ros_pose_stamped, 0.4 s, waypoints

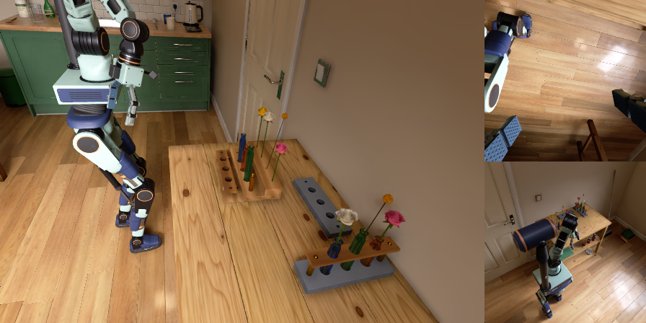R 148 -353 1044, -30 -17 -94, 49 -87 0, 138. Base. Camera 327 -1252 1491, 24 78 -58, 97 -23 9
pose: {position: {x: 0.1480, y: -0.3534, z: 1.0439}, orientation: {x: 0.953, y: 0.249, z: -0.167, w: 0.045}}
gripper: {position: 0.1380}
base: {forward: 0.0000, left: 0.0000, turn_left: 0.000}

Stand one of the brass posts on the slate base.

pose: {position: {x: 0.1495, y: -0.3534, z: 1.0437}, orientation: {x: 0.953, y: 0.249, z: -0.169, w: 0.045}}
base: {forward: 0.0761, left: 0.0093, turn_left: 0.104}
